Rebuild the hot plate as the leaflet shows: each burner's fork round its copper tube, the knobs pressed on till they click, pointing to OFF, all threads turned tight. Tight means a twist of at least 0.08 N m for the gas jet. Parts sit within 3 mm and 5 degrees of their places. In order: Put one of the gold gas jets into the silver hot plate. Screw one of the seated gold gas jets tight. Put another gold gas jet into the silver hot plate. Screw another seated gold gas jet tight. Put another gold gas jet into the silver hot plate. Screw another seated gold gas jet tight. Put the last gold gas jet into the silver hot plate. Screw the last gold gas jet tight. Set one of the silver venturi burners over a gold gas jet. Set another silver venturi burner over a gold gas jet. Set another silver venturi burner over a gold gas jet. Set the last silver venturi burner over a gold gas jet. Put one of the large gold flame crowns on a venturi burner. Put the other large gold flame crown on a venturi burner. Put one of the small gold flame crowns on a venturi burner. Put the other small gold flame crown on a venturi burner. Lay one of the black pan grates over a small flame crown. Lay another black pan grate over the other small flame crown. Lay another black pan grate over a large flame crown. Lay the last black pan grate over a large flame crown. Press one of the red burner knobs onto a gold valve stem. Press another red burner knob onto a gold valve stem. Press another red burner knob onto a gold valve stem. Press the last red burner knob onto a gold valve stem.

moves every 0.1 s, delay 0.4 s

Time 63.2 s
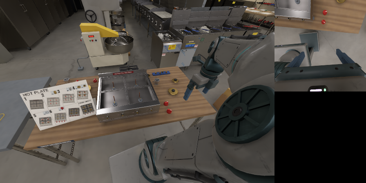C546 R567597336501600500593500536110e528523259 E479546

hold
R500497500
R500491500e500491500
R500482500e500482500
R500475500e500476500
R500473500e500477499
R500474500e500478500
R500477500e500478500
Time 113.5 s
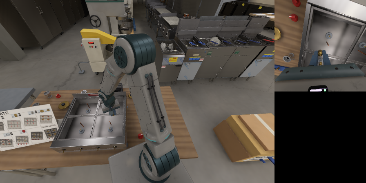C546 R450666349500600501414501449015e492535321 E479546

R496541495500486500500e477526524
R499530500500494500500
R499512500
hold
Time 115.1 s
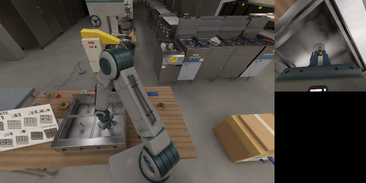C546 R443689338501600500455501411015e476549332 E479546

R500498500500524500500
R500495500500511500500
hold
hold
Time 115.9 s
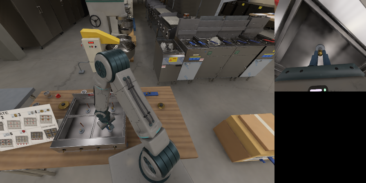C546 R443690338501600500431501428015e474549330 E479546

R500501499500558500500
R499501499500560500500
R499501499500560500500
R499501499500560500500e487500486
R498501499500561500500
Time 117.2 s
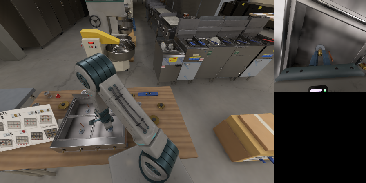C546 R443691338501600500462500592015e463548318 E479546

R496501500500561501500
R496501500500561501500
R496501501500561501500
R497501501500560500500e484508480
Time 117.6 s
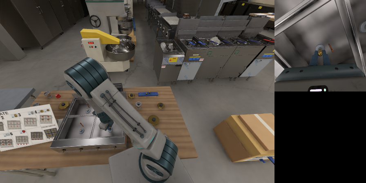C546 R443690338501600500543499590015e458549311 E479546

R497501501500560500500
R497501501500561500500
R498501501500561501500e485511480
R498501501500561500500
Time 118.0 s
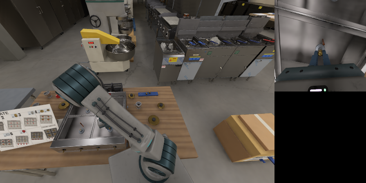C546 R443690338501600500599499517015e451551303 E479546

R498501501500560500500
R498501501500560500500
R499501500500561500500
R499501500500561500500e487513482
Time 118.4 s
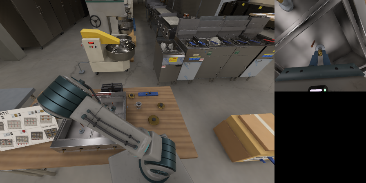C546 R443690338501600500584499447015e447554296 E479546

R499501500500561500500
R499501500500561500500
R499501499499561500500e491513486
R499501499499560500500
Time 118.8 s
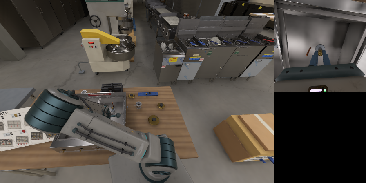C546 R443690338500600500517500401015e442558289 E479546

R499501499499560500500
R498501499499561500500e492512488
R498501498499557500500
R498501498500537500500
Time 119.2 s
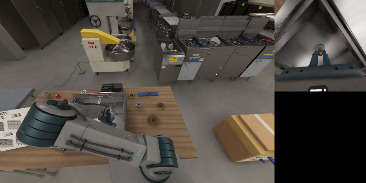C546 R443690338500600500430500429015e437564282 E479546

hold
R497501498499503500500
hold
hold
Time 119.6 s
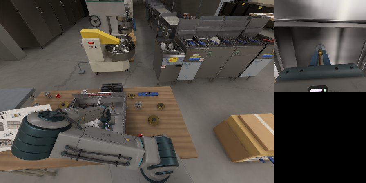C546 R443690339500600501400500501015e435568278 E479546

hold
R497501498499499501510
R497501498499499501509
hold
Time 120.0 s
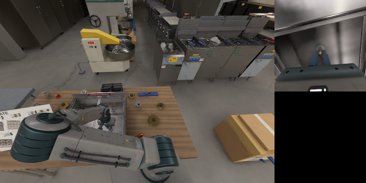C546 R443690339501600501400501507015e434568278 E479546

R501500500500500500500
R501500500500487500500
R501500500500465500500e502496504
R501500500500447500500
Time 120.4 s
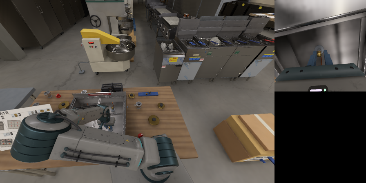C546 R443691338500600500400500507024e435568278 E479546

R500500500501440500500
R500500500501439501500
R500500500500439501500e507490512
R501500501500439500500
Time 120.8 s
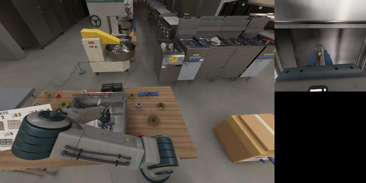C546 R443691338500600500406500467024e435566280 E479546

R500500500500439500500
R500499500500439500500
R501499500500439500500
R500499500501439501500e511489516
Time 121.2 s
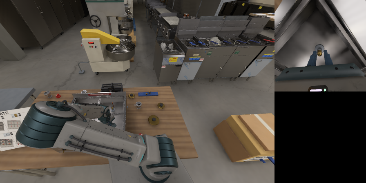C546 R443691338500600500463500407024e438562285 E479546

R500500500500440501500
R500500500500439500500
R500500501500439500500
R500499500500439500500
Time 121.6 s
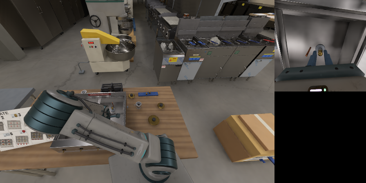C546 R443691338500600500545500411024e443557291 E479546

R501499500500440500500
R501500500500439500500
R500500500500439501500
R500500500500439501500e514495518
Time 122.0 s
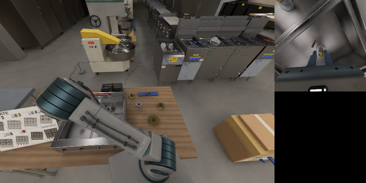C546 R443691338501600500597499474024e448553299 E479546

R501499500500440500500
R501500500500440500500
R500500501500440500500
R501500501500439500500
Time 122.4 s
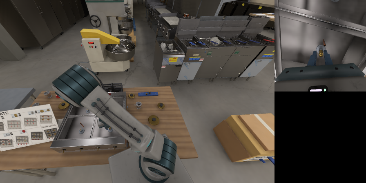C546 R443691338500600500583500556024e455550307 E479546

R500499500501439500500
R500499499500440500500
R500500500500440500500
R500500501500440500500
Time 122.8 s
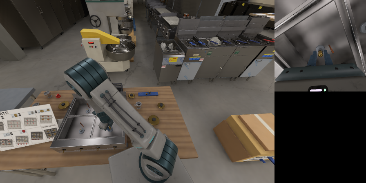C546 R443691338500600500513500599024e459549313 E479546

R500500501500440501500
R501500500500440500500
R501500500500439500500e509500511
R500500500500439500500
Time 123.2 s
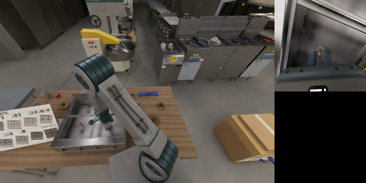C546 R443691338501600500435500576024e464548319 E479546

R500500500500440500500
R501500501500453500500
R501500500500475500500
R500500499500493500476
